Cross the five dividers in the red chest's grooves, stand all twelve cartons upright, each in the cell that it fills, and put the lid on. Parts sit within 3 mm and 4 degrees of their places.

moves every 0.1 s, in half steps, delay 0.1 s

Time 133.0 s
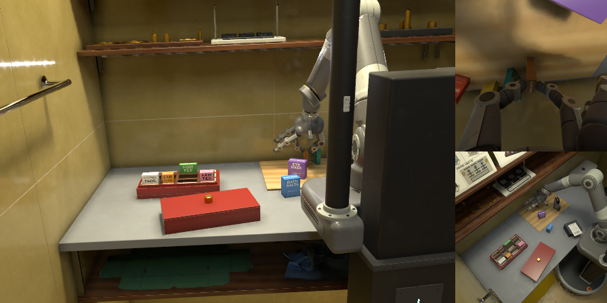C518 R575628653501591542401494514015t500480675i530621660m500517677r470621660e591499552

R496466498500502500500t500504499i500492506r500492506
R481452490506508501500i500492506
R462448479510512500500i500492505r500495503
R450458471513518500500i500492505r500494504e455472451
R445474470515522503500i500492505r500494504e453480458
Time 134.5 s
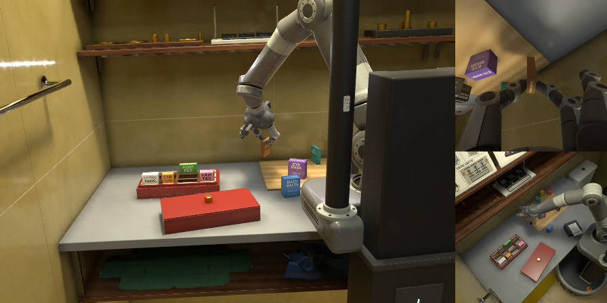C518 R529609633524582552428479566014t500480675i530600674m500518677r470605672e561494533

R408486469501532507500
R408486469499534508500
R407486468499534508500
R407488468501534507500
R407486468501534507500
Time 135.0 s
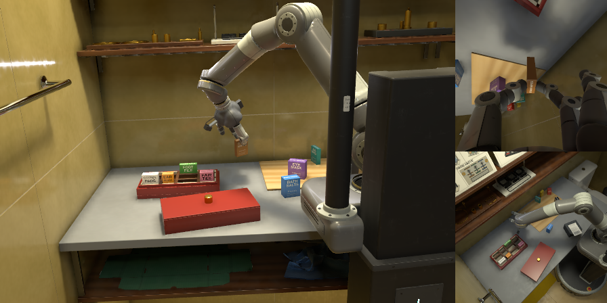C518 R504606624534584542455475586014t500480675i530600674m500518677r470605672e546501535

R407484468499536506500
R407488468499536506500
R404496467499536508500
R419506476495530507500
R451522494487518503500
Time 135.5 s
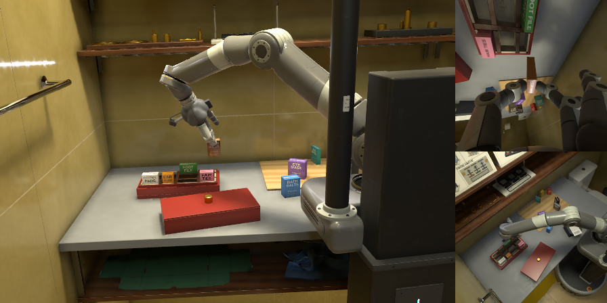C518 R478603615540587529488473596014t500480675i530600674m500518677r470605672e528518537

R478532511480508501500
R494534518476504499500
R500536516479500499500
R502536512486500501500
R502526506493500501500
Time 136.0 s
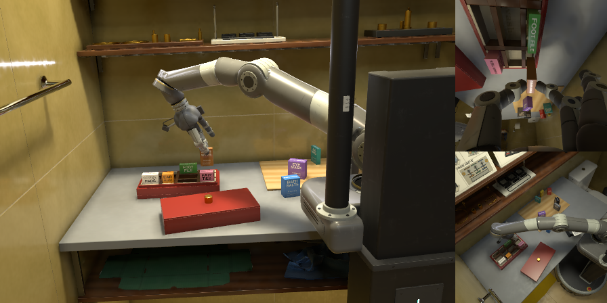C518 R473612617542590510495491599014t500480675i530600674m500518677r470605672e520538547

hold
R500502500
hold
hold
R501510502500502500500
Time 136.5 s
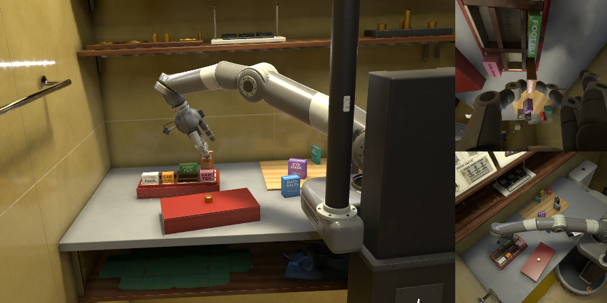C518 R473614617542590509495493600014t500480675i530600674m500518677r470605672e520542549

R501520502
R500526500498502501500
R500530500
R500532500
R500532500
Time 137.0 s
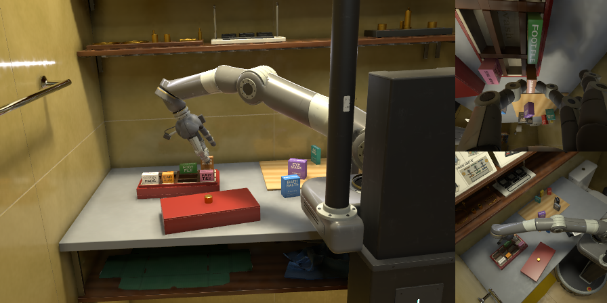C518 R473621617541591507496494600014t500480675i530600674m500518677r470605672e520544550

R500524500
R501516502
R500508500
hold
hold
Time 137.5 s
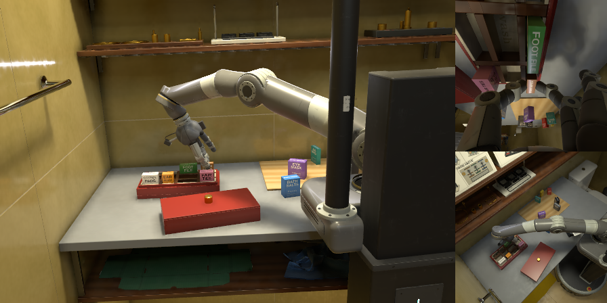C518 R473626618541591507496494600014t500480675i530600674m500518677r470605672e519546550

hold
Rt500503499m500495499
R502502499t500501500m500498500
Rt500499500m500501500
Rt500498500m500502500
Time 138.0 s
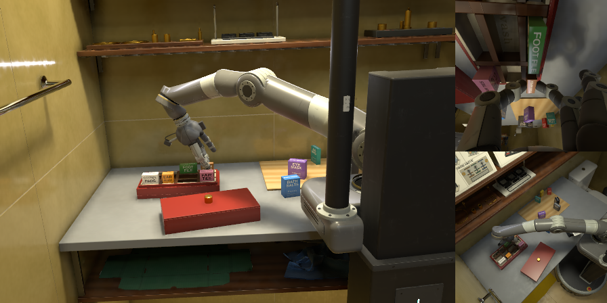C518 R473626617541591507496494600015t500480676i530600674m500518678r470605672e519546550

Rt500497500m500503500
R501500502
Rt500498500i500503498r500502498
Rt500498500i500513492m500501500r500511493
R500488500i500516490m500501500r500514490
